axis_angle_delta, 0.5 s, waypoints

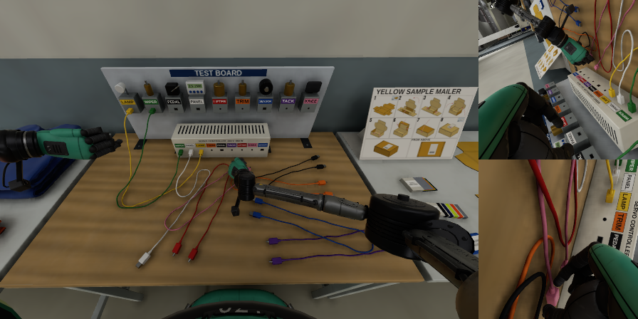R 562 -29 13, 61 -50 -61, 58 81 -8, 15, tips 15 26 124, 15 68 126, 6 44 75, -10 40 66, -22 39 60. L 488 366 244, 88 -29 -37, 33 94 6, 12, tips 16 -28 124, 15 -66 125, 7 -43 74, -10 -40 66, -22 -39 59. Base. Head 0 43. Camera 110 0 565, 69 0 -73, 0 -100 0

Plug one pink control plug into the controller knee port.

right position: 0.0 0.0 0.0; rotation: 0.84 0.46 0.29 0.1; gripper: 0.6; thumb: -0.1 0.4 0.0; index: 0.1 -0.8 0.0; middle: 0.0 0.0 0.0; ring: 0.0 0.0 0.0; little: 0.0 0.0 -0.1
left thumb: 0.0 0.0 0.0; index: 0.0 0.0 -0.1; middle: 0.0 0.0 0.0; ring: 0.0 0.0 0.0; little: 0.0 0.0 0.0
base: 0.0 0.0 0.0
